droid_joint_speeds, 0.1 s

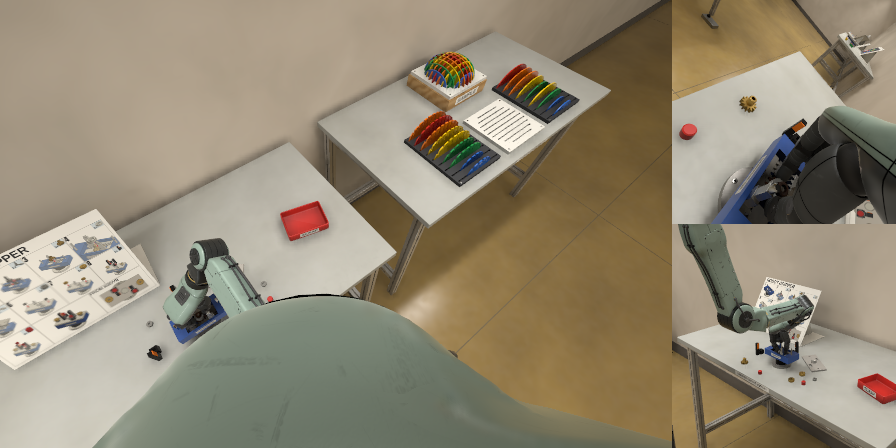R joints -30 13 76 38 -87 -101, 418 341 76, 11 8 -99, -60 80 0, 11, tips 19 34 149, 21 76 150, 8 52 82, -14 49 73. Torso joints 842. Base. Camera 98 -10 988, 53 -8 -85, -15 -99 0

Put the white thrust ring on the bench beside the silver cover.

[0.00, -0.02, 0.19, 0.00, -0.13, 0.10, 1.00, 0.000, 0.000, 0.000, 0.000, 0.000, 0.000, 0.000, 0.000, 0.000, 0.000, 0.000, 0.000, 0.000, 0.000, 0.000, 0.00]
